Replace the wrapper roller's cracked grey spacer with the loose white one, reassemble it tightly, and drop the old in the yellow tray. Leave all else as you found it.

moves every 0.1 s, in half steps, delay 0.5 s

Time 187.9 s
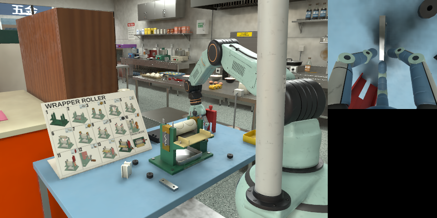C516 R549615558516597482429524567024t500480647i517510647m483510647e561509498

Rt500499500i495498500m501499500
Rt500502499i498499499m503498498
Rt500506497i494496496m507496495
Rt500510496i492494494m511494494
Rt500507497i493495496m508495496
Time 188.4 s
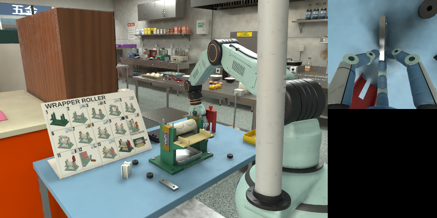C516 R549615558516597482429524567011t500486647i512507647m488507648e561509498

Ri494495496
hold
Ri494494496
hold
hold
R500488500
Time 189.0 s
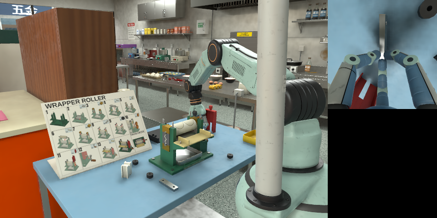C516 R549615558516597482429524567007t500488646i509506646m491506646e561509498

R500476500
R500470500i495498498
R500474500t500501499i498499499m502500499
R500484500t500502499i497499499m503499499
Rt500502502i499500502m501500502
R500500500t500502502
